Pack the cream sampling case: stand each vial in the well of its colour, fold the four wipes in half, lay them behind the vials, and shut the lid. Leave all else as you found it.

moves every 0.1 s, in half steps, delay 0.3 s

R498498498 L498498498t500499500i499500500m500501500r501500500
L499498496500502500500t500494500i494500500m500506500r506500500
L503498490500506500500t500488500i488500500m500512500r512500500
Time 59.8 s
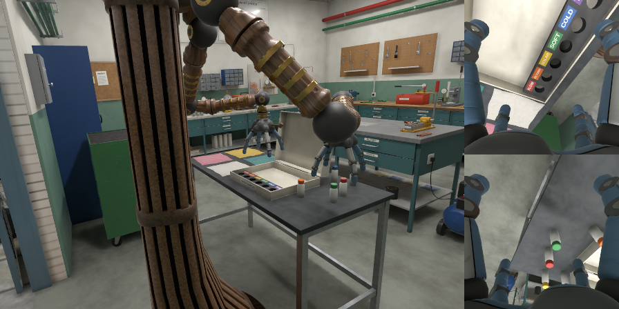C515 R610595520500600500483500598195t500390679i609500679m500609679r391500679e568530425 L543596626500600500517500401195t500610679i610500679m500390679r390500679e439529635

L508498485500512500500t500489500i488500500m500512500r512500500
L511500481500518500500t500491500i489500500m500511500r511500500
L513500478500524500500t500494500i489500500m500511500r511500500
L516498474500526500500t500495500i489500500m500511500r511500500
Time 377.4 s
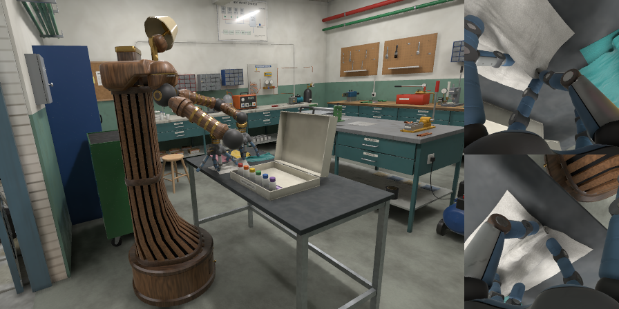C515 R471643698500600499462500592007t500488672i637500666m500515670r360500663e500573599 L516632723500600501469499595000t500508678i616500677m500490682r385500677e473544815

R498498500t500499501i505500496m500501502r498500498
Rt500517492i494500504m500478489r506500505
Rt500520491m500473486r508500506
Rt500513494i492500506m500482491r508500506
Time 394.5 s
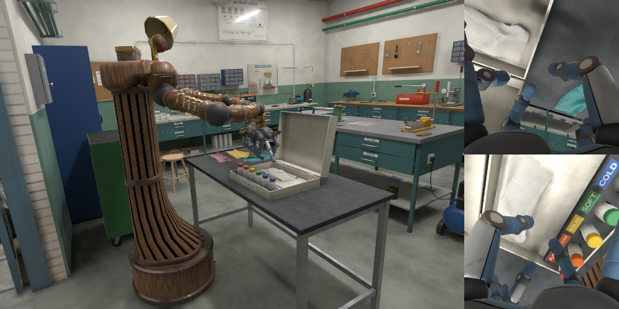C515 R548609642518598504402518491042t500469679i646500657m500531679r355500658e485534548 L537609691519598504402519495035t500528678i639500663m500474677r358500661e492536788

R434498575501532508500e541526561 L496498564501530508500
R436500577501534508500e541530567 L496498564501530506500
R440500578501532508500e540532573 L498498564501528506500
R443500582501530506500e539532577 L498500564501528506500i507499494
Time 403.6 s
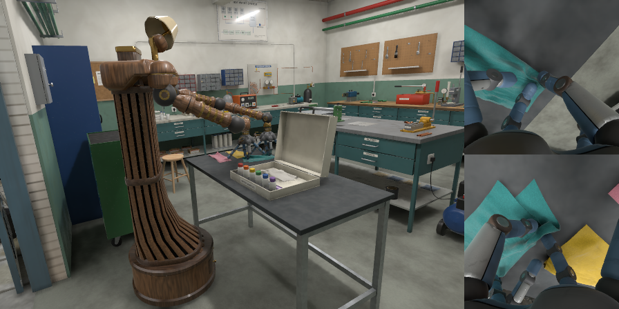C515 R524643763500600500468500595013t500478679i646500657m500510680r355500659e505563660 L568643783500600500475500597007t500502679i646500658m500475678r358500661e473543817

R499504494t500511495i496500504m500483487r502500502 L498500500i492500506r505500503
R499502494t500518491i493500506m500474479r506500505 Li492500506r504500503
Rt500518489i493500506m500474479r509500508 Li492500505r507500504
R498500498i492500506m500474480r509500507 L498500498i492500505r507500505
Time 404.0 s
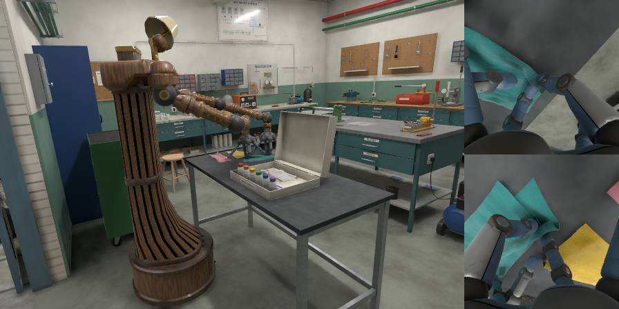C515 R524643763500600500468500595007t500478678i646500657m500505681r355500659e505563660 L568644782500600500475500597000t500500676i639500664m500481676r365500667e473543816

Ri492500506m500473481r508500506 Li492500505r504500502
Rt500516491i492500506r507500505 Li492500505r503500502
R498500498i492500505 Lr498500499
R498502498i492500505 L498502498
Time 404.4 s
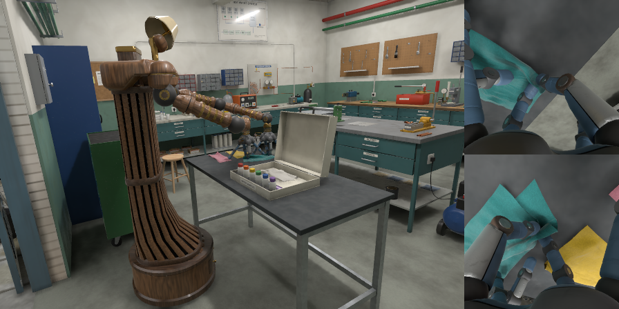C515 R524643763500600500469500595000t500483677i639500664m500502678r363500665e505563660 L568644782500600500475500597000t500500676i629500671m500481676r373500672e473543816

Ri492500505r499500499 Li499500500
Ri492500505
L498500498i499500500
Li497500501
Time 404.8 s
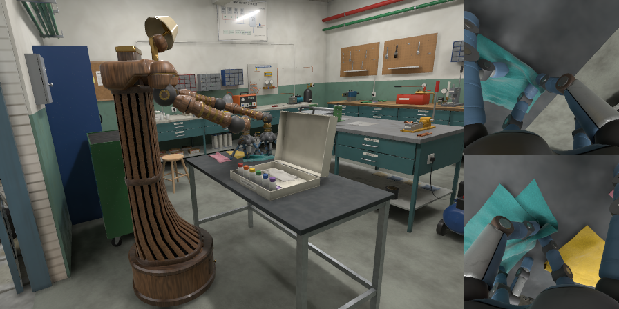C515 R524643763500600500469500595000t500482677i628500671m500502678r372500672e505563660 L568644782500600500475500597000t500500676i621500675m500481676r374500673e473543816

Ri499500500
L498502498i496500501
Ri499500500 Li497500501
Ri497500501
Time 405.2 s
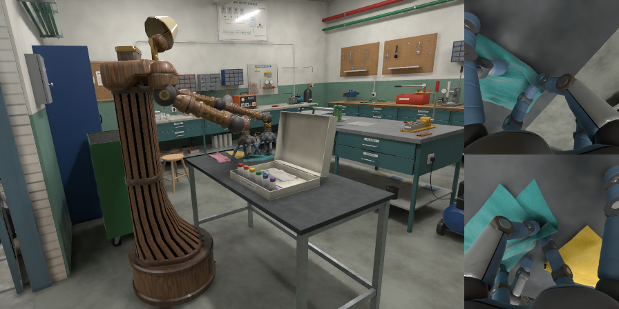C515 R524643763500600500469500595000t500482677i621500675m500502678r376500674e505563660 L568644782500600500475500597000t500500676i619500676m500481676r373500672e473543816

hold
Ri496500501
Ri497500501
R498500498500502500500 L498498498
R499496496502504500500 L498492498502502502500
R501486494 L501482496
R501472490 L501468492
R500460488m500473480 L501458490
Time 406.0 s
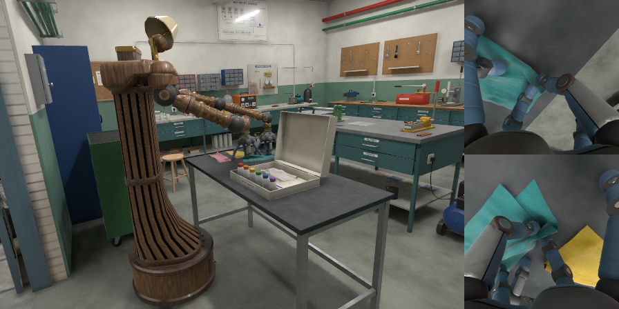C515 R524643763500600499469501595000t500482677i616500677m500502678r376500674e505563661 L568644782500600500475500597000t500500676i615500677m500481676r373500672e473543816

R500456488 L501454490
R500454490500498502500 L501452492
R501452490 L501452492500498500500e508474499
R502450488500498500500 L500452490
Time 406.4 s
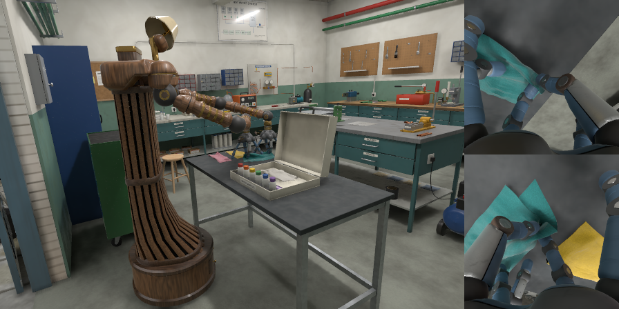C515 R525638761500600501470500596000t500482677i615500677m500502678r376500674e506562658 L568638781499600500476500597000t500500676i615500677m500481676r373500672e474541817

R500452488e513476494 L500450490500498500500
R496452487498498500500 L496450489
R494452487 L495452491500498500500
R492454485500498500500 L491452491
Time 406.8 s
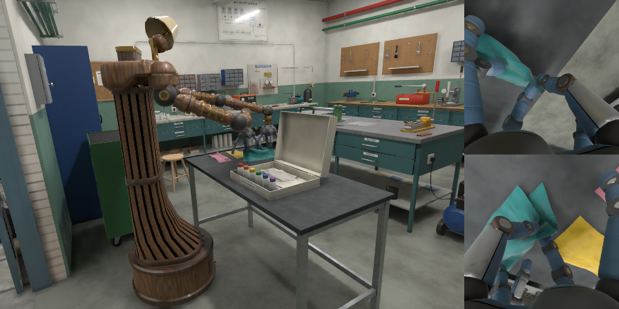C515 R525628759500600501469499595000t500482677i615500677m500502678r376500674e508559655 L569628780500600500475500597000t500500676i615500677m500481676r373500672e474535818

R492454485 L490454488500498500500
R490456484500498502500 L490454488e504478501
R488460486 L490458488500498502500e504478499
R490468488500498500500 L491466491e505486497
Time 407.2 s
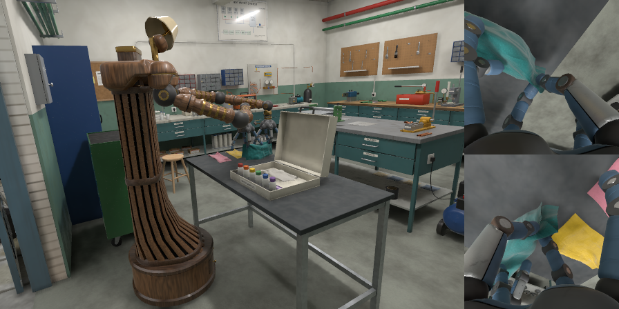C515 R524618757500600500468500595000t500482677i615500677m500502678r376500674e511554653 L568618778500600500474500597000t500500676i615500677m500481676r373500672e474530820

R493476491 L493476493500498500500e505492497
R497484493 L495484495
hold
L496498497
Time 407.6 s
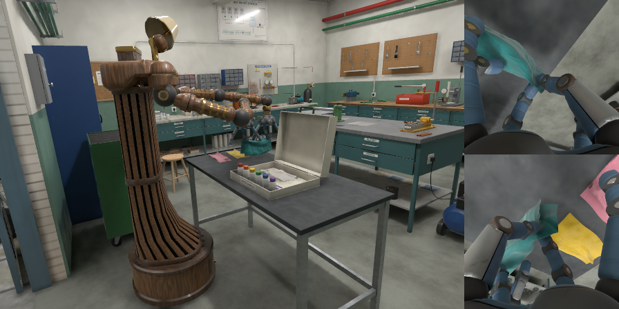C515 R522609754500600501467499594000t500482677i615500677m500502678r376500674e513552650 L566609776500600500473500596000t500500676i615500677m500481676r373500672e473525822

R498498498
hold
R496498497500498500500
hold
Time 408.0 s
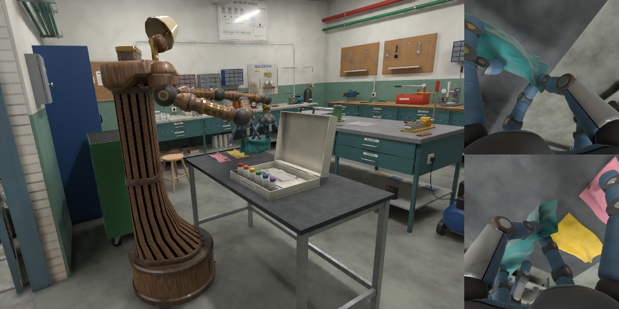C515 R522608754500600501466500594000t500482677i615500677m500502678r376500674e513551650 L566607776500600500472500596000t500500676i615500677m500481676r373500672e473524822

R498498498500500500500
hold
hold
hold
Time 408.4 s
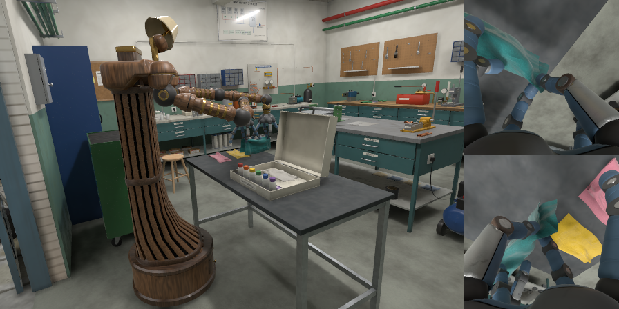C515 R522607754500600500466500594000t500482677i615500677m500502678r376500674e513551650 L566607776500600500472500596000t500500676i615500677m500481676r373500672e473524822

hold
hold
hold
hold
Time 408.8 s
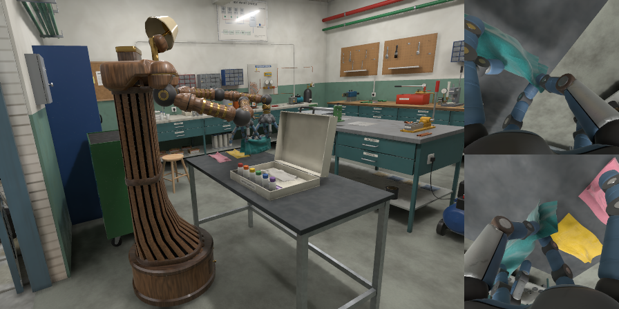C515 R522607754500600500466500594000t500482677i615500677m500502678r376500674e513551650 L566607776500600500472500596000t500500676i615500677m500481676r373500672e473524822

hold
hold
hold
hold
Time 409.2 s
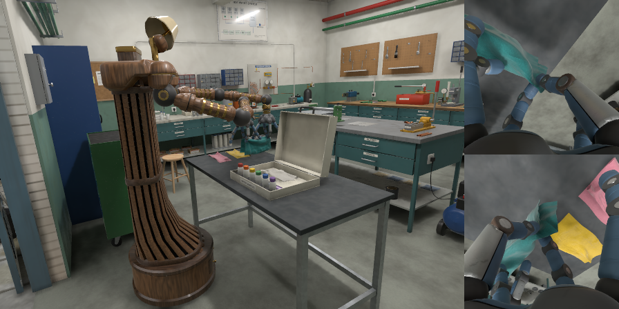C515 R522607754500600500466500594000t500482677i615500677m500502678r376500674e513551650 L566607776500600500472500596000t500500676i615500677m500481676r373500672e473524822

hold
hold
hold
hold
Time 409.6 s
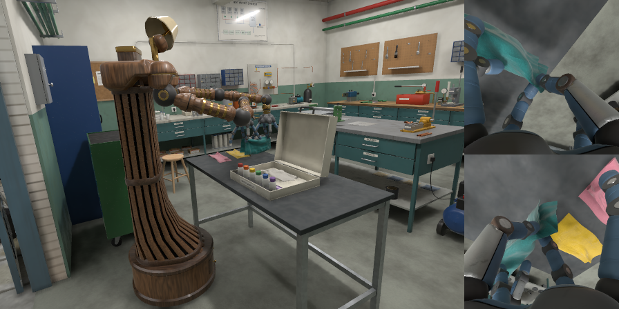C515 R522607754500600500466500594000t500482677i615500677m500502678r376500674e513551650 L566607776500600500472500596000t500500676i615500677m500481676r373500672e473524822

hold
hold
R492494489500498500500 L491494493500498500500
R485490478500496500500 L482488485500496500500
R477484464500494500500 L471482475500492500500
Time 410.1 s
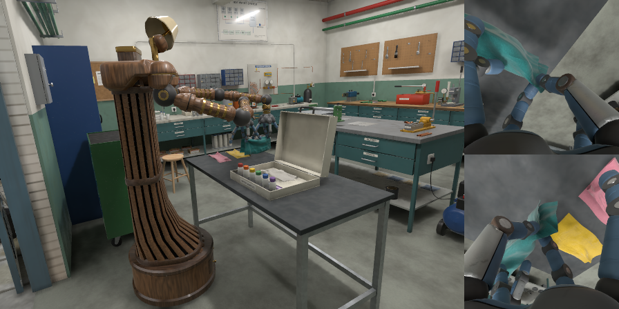C515 R522607754500600500466500594000t500482677i615500677m500502678r376500674e513551650 L566607776500600500472500596000t500500676i615500677m500481676r373500672e473524822

R470478455500490500500e508494461 L463478466500490500500
R468476445500488500500e518470448 L458474459500488500500
R469476435500486500500e519464440 L454472455500486500500
R472476429500484502500e515468440 L455474451500484502500
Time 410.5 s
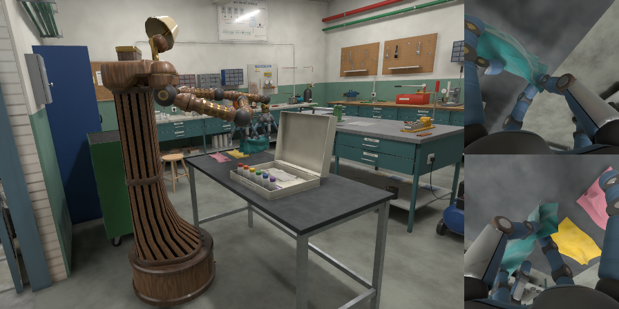C515 R519606749500600500463500593000t500482677i615500677m500502678r376500674e513551646 L562606773500600500469500595000t500500676i615500677m500481676r373500672e471523824

R476478428498482502500e514460435 L457478449500480502500
R481482426498480502500e510466433 L458482445500478502500
R487484425500478502500e502482430 L460484443500476500500
R493486422500478502500 L464484442500474500500
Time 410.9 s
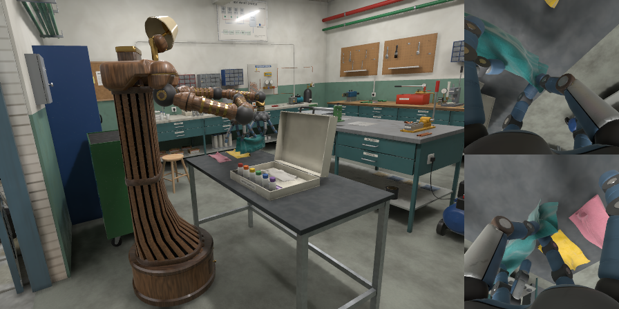C515 R513601736501600501454499589000t500482677i615500677m500502678r376500674e517545632 L553600764500600501459500591000t500500676i615500677m500481676r373500672e469521826

R498488421498478502500 L466484440498474502500e517500482
R500490421498476502500 L469488439498474502500e519496481
R503490424498476502500 L472490441500472500500
R507492424500476500500 L474490442500472500500t500487491m500519489
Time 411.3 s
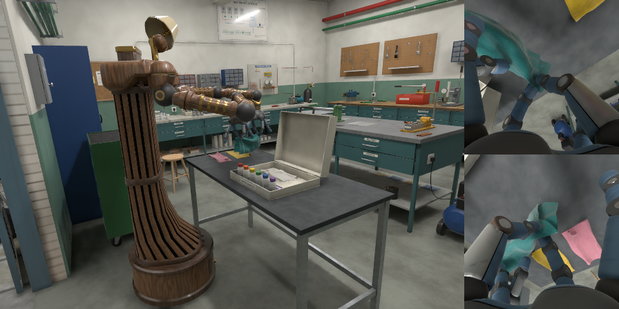C515 R510597720501600501440499580000t500482677i615500677m500502678r376500674e518540616 L544597752500600501442499582000t500500676i615500677m500481676r373500672e470520825

R511492425500476500500e482486429 L479490440500472502500t500489493i500499500m500516492
R515492425498474500500 L481494438500472502500t500487492m500518490
R519492428498474500500 L483494439500472500500t500485490m500521488
R521494430498472502500 L485496441500472500500t500484489m500522486
